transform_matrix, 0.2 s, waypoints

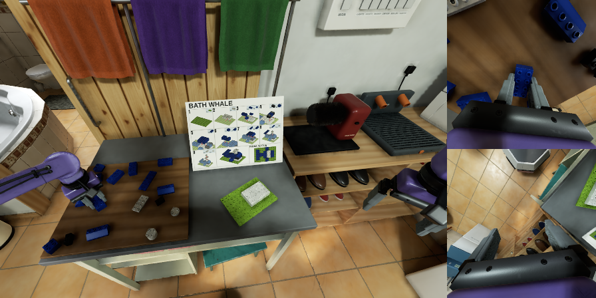R 350 -376 237, 0 0 -100, 50 86 0, 94. L 436 503 31, 0 0 -100, -77 63 0, 30. Base. Camera 132 6 639, 71 5 -70, 7 -100 0
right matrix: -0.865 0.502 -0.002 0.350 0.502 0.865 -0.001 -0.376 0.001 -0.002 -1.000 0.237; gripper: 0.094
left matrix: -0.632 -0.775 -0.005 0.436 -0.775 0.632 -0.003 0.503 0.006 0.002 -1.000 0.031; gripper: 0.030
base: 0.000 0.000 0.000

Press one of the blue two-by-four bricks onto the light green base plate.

left matrix: -0.628 -0.779 -0.005 0.437 -0.779 0.628 -0.003 0.503 0.005 0.001 -1.000 0.031; gripper: 0.000
